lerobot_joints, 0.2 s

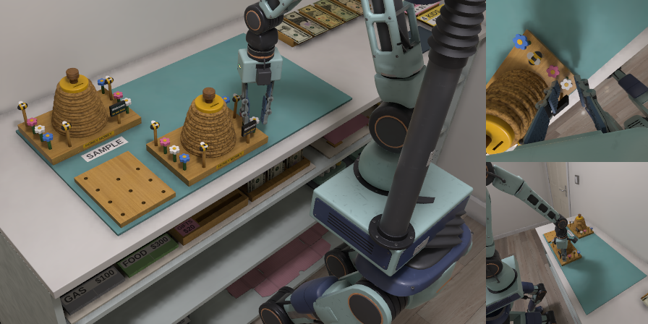R joints -10 18 -6 125 3 37 32, 409 29 82, 0 0 -100, -51 -86 0, 35. Torso joints 313. Base. Camera -430 917 1021, 52 -53 -67, -68 -73 5
{"j1.pos": -10.0, "j2.pos": 17.6, "j3.pos": -6.4, "j4.pos": 125.4, "j5.pos": 3.3, "j6.pos": 36.9, "j7.pos": 31.7, "grip.pos": 25, "t1.pos": 312.9, "forward.pos": 0.0, "left.pos": 0.0, "turn_left.pos": 0.0}

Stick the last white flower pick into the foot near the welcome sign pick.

{"j1.pos": -10.2, "j2.pos": 15.2, "j3.pos": -6.6, "j4.pos": 124.8, "j5.pos": 2.8, "j6.pos": 39.8, "j7.pos": 32.1, "grip.pos": 50, "t1.pos": 312.9, "forward.pos": -0.1, "left.pos": 0.1, "turn_left.pos": 0.0}
